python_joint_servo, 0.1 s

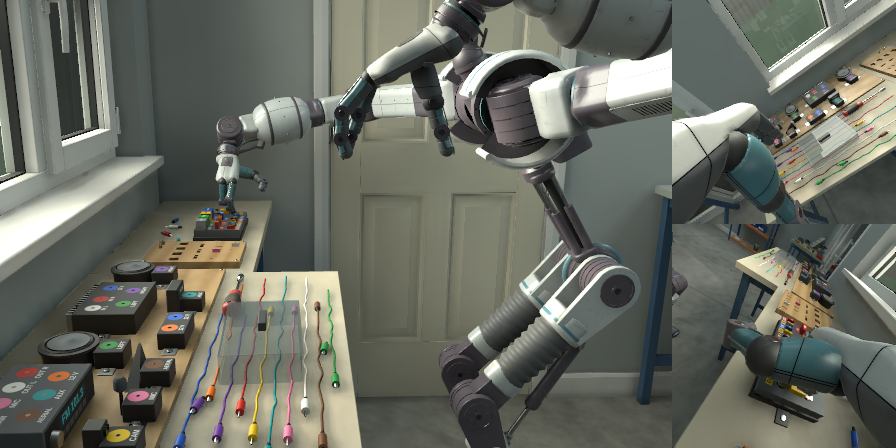R joints 113 59 -94 75 127 -70 -81, 761 -400 42, -2 1 -100, 6 100 1, 0, tips 116 60 78, 26 83 137, 9 54 93. L joints 102 131 -53 128 112 -63 3, 361 583 369, 0 -1 -100, -100 0 0, 119, tips 22 14 152, 30 -130 154, 6 -130 154. Torso joints 388. Base. Camera 446 1503 487, 0 -97 -25, -100 0 0
right.servo_j([1.974, 1.030, -1.648, 1.303, 2.222, -1.222, -1.412])
right.gripper.move(0.000)
right.move_thumb(0.116, 0.060, 0.078)
right.move_index(0.026, 0.083, 0.137)
right.move_middle(0.009, 0.054, 0.093)
left.servo_j([1.781, 2.283, -0.930, 2.227, 1.956, -1.094, 0.049])
left.gripper.move(0.119)
left.move_thumb(0.022, 0.014, 0.152)
left.move_index(0.030, -0.130, 0.154)
left.move_middle(0.006, -0.130, 0.154)
torso.move(0.388)
base.move(0.000, 0.000, 0.000)

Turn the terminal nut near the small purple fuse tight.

right.servo_j([1.965, 1.073, -1.650, 1.374, 2.205, -1.088, -1.265])
right.move_index(0.027, 0.076, 0.135)
left.servo_j([1.774, 2.277, -0.926, 2.226, 1.950, -1.094, 0.056])
base.move(0.000, 0.000, -0.001)
